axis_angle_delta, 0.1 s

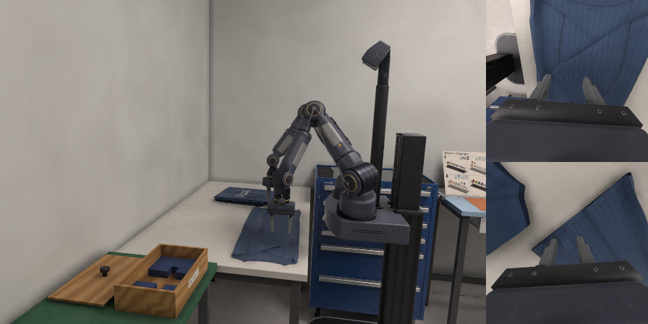R 457 -315 73, 0 0 -100, -83 56 0, 36. L 367 188 82, 0 0 -100, 100 -1 0, 60. Base. Camera 266 1645 614, 18 -97 -17, -98 -18 2

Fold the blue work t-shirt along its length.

right position: 1.0 0.2 -0.1; rotation: 0.00 0.01 -1.00 8.0
left position: 0.0 0.0 0.0; rotation: -0.75 0.18 0.64 0.2
